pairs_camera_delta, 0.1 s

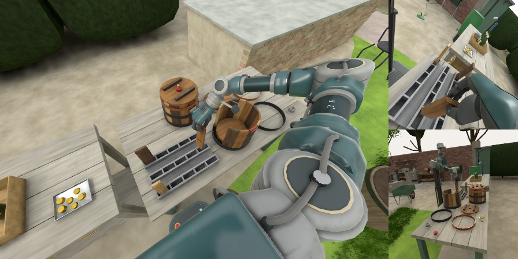R 37 -6 676, 0 54 84, -85 45 -29, 8, tips 14 34 125, 25 56 126, 6 58 125, -10 42 56, -22 41 51. Base. Head -31 58. Camera 835, 0 -53 -85

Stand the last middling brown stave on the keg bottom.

position x=+31 y=-43 z=+27 rotation rx=-0.1 ry=+8.5 rz=+13.7 grip=-8 thumb thumb_x=+4 thumb_y=+26 thumb_z=-10 index index_x=-4 index_y=-14 index_z=-6 middle middle_x=-1 middle_y=-11 middle_z=-6 ring ring_x=+0 ring_y=-1 ring_z=+0 little little_x=+0 little_y=+0 little_z=+0 | base forward=+0 left=+0 turn_left=+0.0
